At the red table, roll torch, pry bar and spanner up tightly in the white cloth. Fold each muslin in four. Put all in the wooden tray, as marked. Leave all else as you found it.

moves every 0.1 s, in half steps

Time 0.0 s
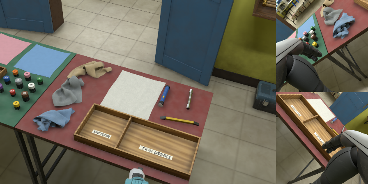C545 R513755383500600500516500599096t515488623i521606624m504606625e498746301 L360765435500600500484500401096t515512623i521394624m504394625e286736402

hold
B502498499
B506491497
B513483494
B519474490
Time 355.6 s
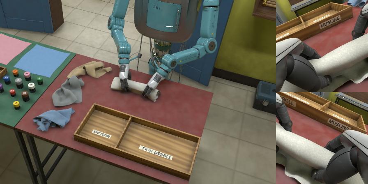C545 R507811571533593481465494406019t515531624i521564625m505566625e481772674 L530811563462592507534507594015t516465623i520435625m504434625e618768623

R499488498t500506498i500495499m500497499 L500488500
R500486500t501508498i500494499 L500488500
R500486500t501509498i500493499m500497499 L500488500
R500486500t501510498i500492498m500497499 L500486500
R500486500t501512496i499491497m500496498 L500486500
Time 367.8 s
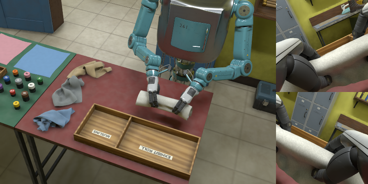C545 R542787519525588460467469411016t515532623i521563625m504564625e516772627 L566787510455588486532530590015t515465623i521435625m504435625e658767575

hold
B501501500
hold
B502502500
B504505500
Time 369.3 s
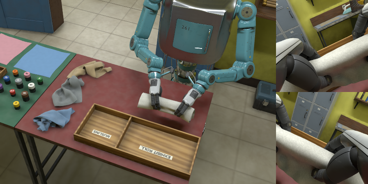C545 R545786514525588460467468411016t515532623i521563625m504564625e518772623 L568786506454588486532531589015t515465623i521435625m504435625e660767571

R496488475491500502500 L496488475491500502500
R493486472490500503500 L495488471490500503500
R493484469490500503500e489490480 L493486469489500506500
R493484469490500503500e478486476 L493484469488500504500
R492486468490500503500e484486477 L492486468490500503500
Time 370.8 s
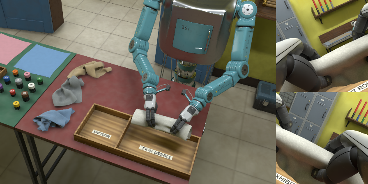C545 R536782482518579441471448420016t515532623i521563625m504563625e517761601 L559782473448579467529553580015t515465623i520436625m504435625e646757558

R487500459493500501500 L489500458494500502500
R488498463494500502500 L490500465494500502500
R492498471496500501500 L492500471
R495498484 L496498485497500500500
L499496496
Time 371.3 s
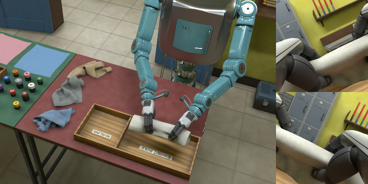C545 R534783474518577439471444422016t515532623i521562625m504563625e520756594 L557783466447577464529556578015t515465623i520436625m504435625e639751553

hold
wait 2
R500496503 L500498500
Re493506501 Le505506496
R500496500e489514499 L500496500e509516495
Re486522498 Le512526493
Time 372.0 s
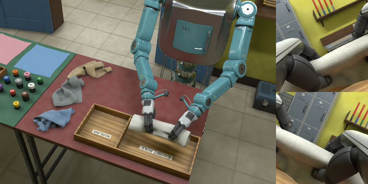C545 R534782474518577439471444422016t515532623i521562625m504563625e520758594 L557782466447577464528556578015t515465623i520436625m504435625e640753553

R500494500e483528498 Le514530492
Re480532498 Le515534490
Re481536495 Le516538487
Re481540495 Le516542485
Re481540492 Le515542483
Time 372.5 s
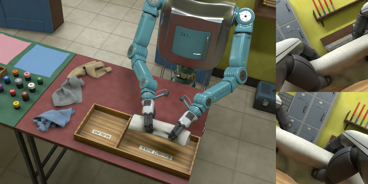C545 R534782474518577439471444422016t515532624i521562625m504563625e515767593 L557782466447577464528556578015t515465623i520436625m504435625e644762550

Re480540491 Le513542484
Re481538489 Le510540484
R500498500e484536490 Le510536484
Re487532490 Le507532484
R501498502e488528492 L501500502e506528488
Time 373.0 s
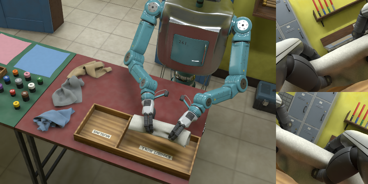C545 R534782474518577439471444422016t515532624i521562625m504563625e511777590 L557782466447577464528556578015t515465623i520436625m504435625e646773546

Re491522492 Le504524489
R501500502
R498500501e495510497 L500500500e501510494
L500498500e500506497
Le502504499
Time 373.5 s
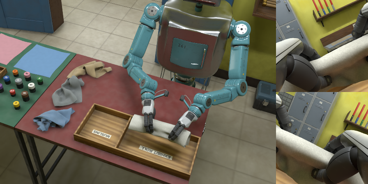C545 R534783474518577439471444422016t515532624i521562625m504563625e510781589 L557783466447577464528556578015t515465623i520436625m504435625e647777544

hold
hold
hold
R498504494498500501500 L498506494498500501500
R494508487497500503500 L494510487497500503500
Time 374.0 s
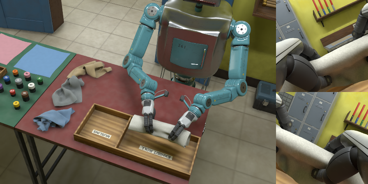C545 R534783473517577438471444422016t515532624i521562625m504563625e510781589 L557783465447577464528556578015t515465623i520436625m504435625e646777544

R492512481495500504500 L492514481496500501500
R490514478494498502500 L491514479494500502500
R490516478494498502500 L490518478493500503500
R490518478493500503500 L490518475493500503500
R491518479493500503500 L492520478494500502500
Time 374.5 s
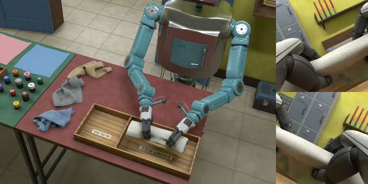C545 R531787467515574434473439425016t515532624i521562625m504563625e512780587 L554787459445573460527561575015t515465623i520436625m504435625e641776544

R491520482494500502500 L493520482494498502500
R493520488 L496522488
R495524494497500500500 L497524493497500500500
R499524498 L499524496
R500522500498500501500 L500524500498500501500
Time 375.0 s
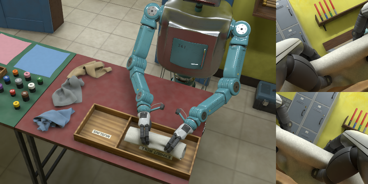C545 R530793464515572432474436428016t515532624i521562625m504563625e516780586 L553794456445572457526564573015t515465623i520436625m504435625e637776545

R501518504 L502520506
R502518509 L503516507
R504516512 L505516509
R504514512 L506514511
R504514512 L504514512
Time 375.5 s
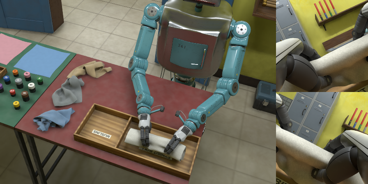C545 R530799466514571431474436428016t515532624i521562625m504563625e518783588 L553799458444571457526564572015t515465623i520436625m504435625e637779548

R504512512 L504514512t501488496
R503514513502500499500 L504512512502500499500
R503512513503500497500 L506512513
R504510515 L506512513502500499500
R506510513503500500500 L504512512504500499500
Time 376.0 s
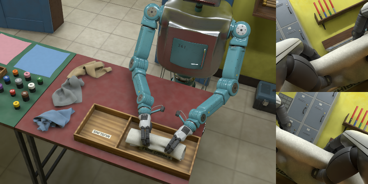C545 R531802469515572432473437427016t515532624i521562625m504563625e518785591 L555802461445572458526563573015t515465623i520436625m504435625e638782550

R504510512504500499500 L504510512504500499500
R504510512 L504510512503500497500
R504510512504500499500 L504510512504500499500
R503508513506500498500 L504508512506500498500
R504506512507500497500 L504508512506500498500
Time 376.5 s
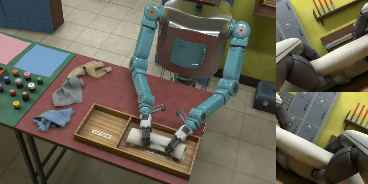C545 R533805472516575435472440425016t515532624i521562625m504563625e518787593 L556805464446574461527559576015t515465623i521436625m504435625e640783552

R503506510507500497500 L503506510506500498500
R502506509506498498500 L503506507506500498500
R501504507 L502504506
R501500504503500500500 L503502503502500499500
hold
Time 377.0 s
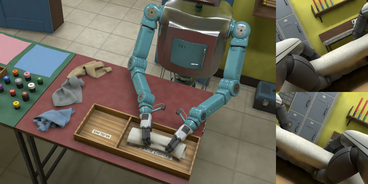C545 R533807474517577439472444422016t515532624i521562625m504563625e517787594 L556807466447577464528556578015t515465623i521436625m504435625e641784552

R501496502500500500500
hold
L501498502
hold
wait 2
R500498500503500497500 L500498500504500499500
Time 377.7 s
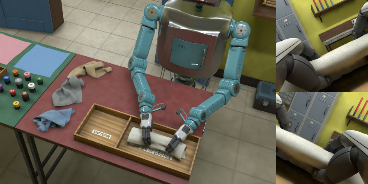C545 R533807474517577439471445422016t515532624i521562625m504563625e517787594 L557807466447577464528556578015t515465623i521436625m504435625e642784552

R498500501506500498500 L500498500507500497500
R498500501510500497500e482486491 L500498500510500497500
R500500500513500494500 L500500500512502496500e508480478
R500500500515500493500 L502500499513502494500
R501500502515500493500 L503500500516500495500
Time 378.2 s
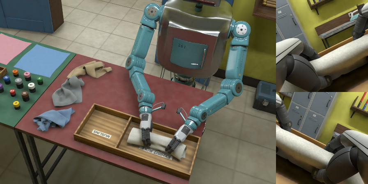C545 R534808474520583447469454417016t515532624i521562625m504563625e514784591 L557808466450582473530546584015t515465623i521436625m504435625e643780548

R500500503513500494500 L501500502516500495500
R498500501515498496500 L500500500515500493500
R500502500516498495500 L502502499515500493500
R500500500516500495500 L502500499515500496500
R498500501515500493500 L501500502515500496500
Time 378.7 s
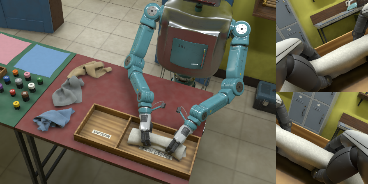C545 R534809475525588459467468411016t515532623i521562625m504563625e512780587 L557809467454587485532532589015t515465623i521436625m504435625e642776544

R498500501513500494500 L500500500513500494500
R498500501512500496500 L500500500512500496500
R500500500510500497500 L502500499510500497500
hold
hold
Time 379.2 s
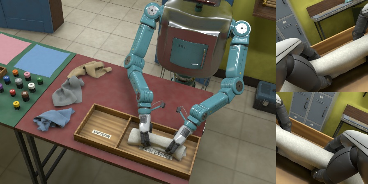C545 R534809475528590466466476409016t515532623i521562625m504563625e512777584 L557809467457590492533524591015t515465623i521436625m504435625e640772542

hold
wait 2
L501500502
R498502501 L501502502502500499500
R500502503502500499500
R498504501 L500504500502500499500
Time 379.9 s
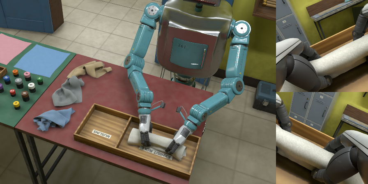C545 R534809475528590467466476409016t515532623i521562625m504563625e512777585 L557809467457590493533523592015t515465623i521436625m504435625e640772542

R500504500504500499500 L500504500502500499500
R500504500 L500504500502500499500
R501506502 L500506500503500497500
R501506502502500499500 L501506502
R500498500500500500500 L500500500500500500500
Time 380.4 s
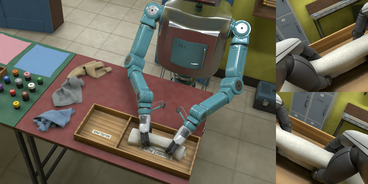C545 R534810475528590468466478408016t515532624i521562625m504564625e512777584 L557810467458591494533521592015t515465623i521436625m504434625e639772541

R499498498
hold
R500500500502500499500
hold
hold
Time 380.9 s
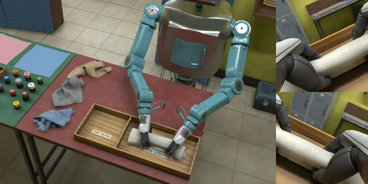C545 R534810475528591468466479408016t515532624i521562625m504564625e512777584 L557810467458590494533522592015t515465623i521436625m504434625e639772541

L500498500
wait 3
L500500500
hold
R498500501502498499500 L500500500503500497500
R500500503506498498500 L501500502506500498500
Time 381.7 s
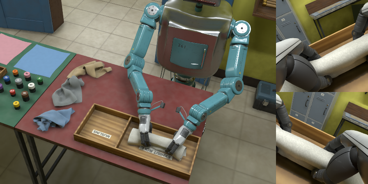C545 R534810475529591469467480408016t515532624i521563625m504564625e512777584 L557809467459591495533520592015t515465623i521436625m504434625e639772541

R500500503509500498500 L501500502507500497500
R501502502507500497500t501511497i500492498 L503502500507500497500t501489497
R501502502507500497500t501505499i500496499m500499500 L501502502507502497500t501496499i500505499m500502500
R501502504507500497500t500496500i500504500m500504500 L501500502509502498500t500507501i500497500m500497500
R501502504507500497500t500492501i500507501m500506501 L501500502509500498500t500511501i501494500m500496500
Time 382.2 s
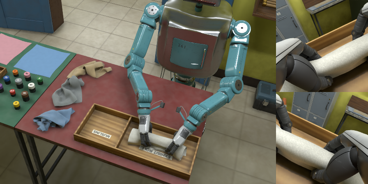C545 R534810476531592476466487407021t515529624i521565625m504567625e512775582 L557810468461592502534513593020t516469624i521434625m504433625e638769540

R500500503506498498500 L501500502507500497500t499510501
R501498502504498499500t500491500i500507500m500505500 L500498503t499510500i500494500m500495500
R503500503503500500500t500493500 L501498504t499508500
R503500503t500493500m500505499 L501500504t500507500m500495501
R501500504502500499500t500494500i500502500 L501500504502500499500t500506500i500497500m500496500
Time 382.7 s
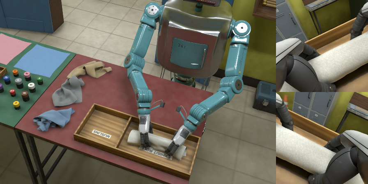C545 R534810477532592478466490406040t515519624i521573625m504575625e512774582 L558810469462592504534510593042t514483624i521427625m504426625e637769540

R501500504t500495500i500502500m500504500 Lt501504500m500497500
R501500504502500499500t500494500i500503500 L501498504503500500500t501504500i500497501m500498500
R503500503m500501500 Lt501501500i500498500
R503500503t500495500i500503500m500501500 L503500503i500497500m500498500
R503500503503500500500t501497500m500501500 L503502503502500499500t500498500m500498500
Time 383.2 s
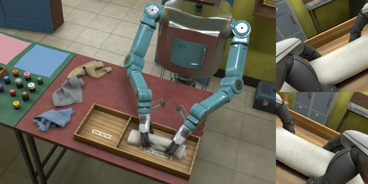C545 R535810478533592479466491406051t515512624i521577625m504578625e512775582 L558810470462592506534508594049t515487624i521423625m504422625e638769540

R501500504t500499500i500503500m500503500 Lt499500500i500497500m500496500
R501500504502500499500t500501500m500503500 L500500503t500501500
Rt500501500i500504500m500504500 L501500504t500502500i500497500m500496500
R503500503m500503500 L501500504502500499500m500498500
R503500503502500499500t500499500i500503500m500503500 L503500503t500502500i500497500
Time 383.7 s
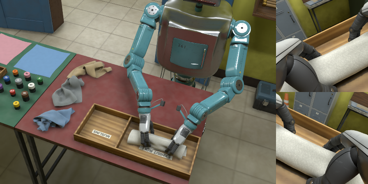C545 R535810479533592481466492406056t515512624i521582625m504583625e511775582 L558810471463593507534507594055t515488624i521419625m504417625e638769540

Rm500501500
R498500501 L501500502
Rm500499500
hold
hold
Rt500498500i500501500m500501500 Lt500502500i500498500m500499500
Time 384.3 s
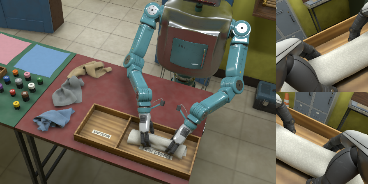C545 R535810479533592481466493406058t515511624i521583625m504584625e511775583 L558810471463593507534507594057t515489624i521417625m504417625e639769540

R500500497t500497500i500503500m500502500 L499500498503500500500t500503500m500498500
R499500496501500502500t500496500i500504500m500505500 L497500497t500505500i500496500m500495500
R499500496t500498500i500502500m500503500 L498500494t500502500i500498500m500497500
R499500496503500500500t500495500i500505500m500505500 L498498494t500505500i500494500m500495500
R499498493t500497500i500502500m500501500 L498498494t500502500i500497500m500498500
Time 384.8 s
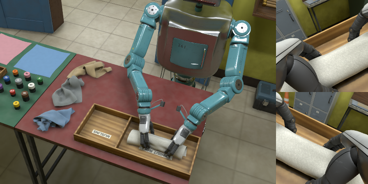C545 R535810478533593483466494406068t515506624i521588625m504589625e512774581 L558810470463593508534506594067t515494624i521412625m504411625e637768539

R499496493t500493500i500506500m500506500 L498498494t500507500i500494500m500494500
R499496496t500498500i500502500m500502500 L498496494503498500500t500503500i500498500m500498500
R497492497t500494500i500506500m500506500 L497492497t500507500i500494500m500494500
R497486497t500497500i500503500m500502500 L499488498500500500500t500503500i500497500m500498500
R499482498t500494500i500506500m500505500 L499482498t500505500i500495500m500495500
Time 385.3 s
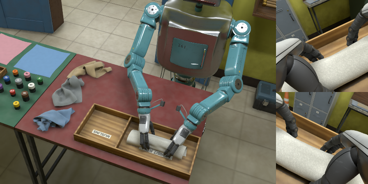C545 R535808477533593483466494406080t515499624i521594625m504594625e512773580 L557808469463592509534505594080t515501624i521405625m504406625e636767539

R499478498498500501500t500498500i500502500m500502500 L500480497497500500500
R499478498t500496500i500504500m500505500 L500480497t500504500i500496500m500495500
R499480498498500501500 L499480498498500501500
R502482499t500497500i500503500m500504500 L499482498t500503500i500497500m500497500
R502486499t500498500 L500486500
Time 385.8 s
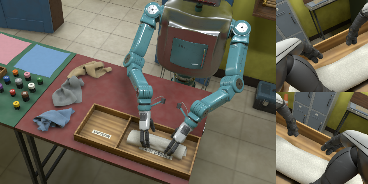C545 R534802477532593481466493406091t515494624i521600625m504600625e511771580 L557802468462592507534507594091t515506624i521400625m504400626e637766538

R500492500 L500492500
R500498500499500498500
L500500500
hold
hold
